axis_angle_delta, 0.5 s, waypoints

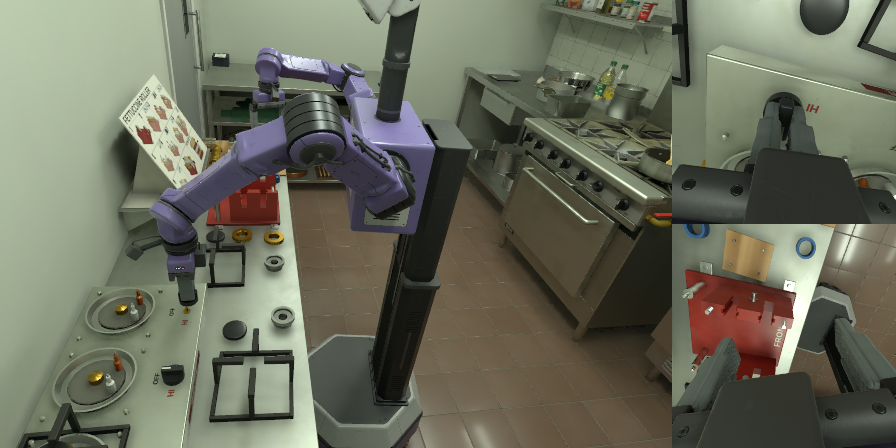R 386 -350 247, 0 0 -100, -87 -50 0, 94. L 492 332 115, 0 0 -100, -19 98 0, 12. Base. Camera 244 1020 771, -8 -83 -55, -100 3 9

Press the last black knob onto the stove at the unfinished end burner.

right position: 0.0 0.0 0.0
left position: 0.7 0.5 -0.7; rotation: 0.01 -0.04 -1.00 3.4; gripper: 0.0
base: 0.0 0.0 0.0
